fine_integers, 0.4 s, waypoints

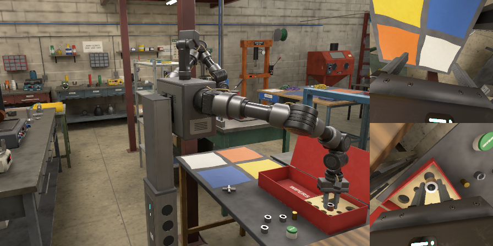R 437 -607 114, -1 1 -100, -88 48 1, 29. L 421 240 321, 0 0 -100, -100 6 0, 110. Base. Camera -575 -1353 773, 40 88 -25, 91 -42 -3
43706,-60664,11402,16027,-27003,-126,2904,42124,23994,32086,21569,-22822,30,11000,0,0,0

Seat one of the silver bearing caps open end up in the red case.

44055,-61136,9477,16017,-27015,-47,0,42106,24009,32089,21566,-22820,32,11000,5,0,1
